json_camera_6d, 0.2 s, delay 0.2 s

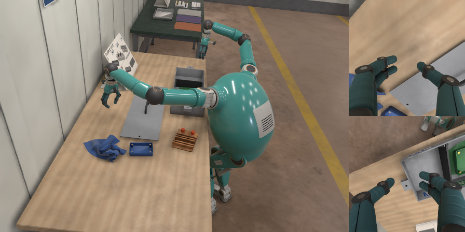R 216 -454 2174, -8 81 58, -39 51 -77, 50, tips 0 -34 145, 12 33 146, -12 33 147. L -376 -75 1720, -14 76 63, 71 -36 60, 40, tips 0 29 145, 12 -28 147, -12 -27 146. Base. Camera 1087, 8 -81 -58
{"right": {"position": [0.216, -0.454, 2.174], "rotation": [0.917, 0.291, -0.273, -0.390, 0.508, -0.768], "gripper": 0.050, "thumb": [0.000, -0.034, 0.145], "index": [0.012, 0.033, 0.146], "middle": [-0.012, 0.033, 0.147]}, "left": {"position": [-0.376, -0.075, 1.720], "rotation": [-0.690, -0.532, 0.491, 0.710, -0.365, 0.602], "gripper": 0.040, "thumb": [0.000, 0.029, 0.145], "index": [0.012, -0.028, 0.147], "middle": [-0.012, -0.027, 0.146]}, "base": [0.000, 0.000, 0.000]}

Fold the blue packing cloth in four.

{"right": {"position": [0.216, -0.454, 2.174], "rotation": [0.917, 0.290, -0.274, -0.390, 0.508, -0.768], "gripper": 0.050, "thumb": [0.000, -0.034, 0.145], "index": [0.012, 0.033, 0.147], "middle": [-0.012, 0.034, 0.146]}, "left": {"position": [-0.417, -0.054, 1.695], "rotation": [-0.615, -0.566, 0.550, 0.777, -0.316, 0.544], "gripper": 0.040, "thumb": [0.000, 0.030, 0.145], "index": [0.012, -0.028, 0.147], "middle": [-0.012, -0.028, 0.146]}, "base": [0.000, 0.000, 0.000]}
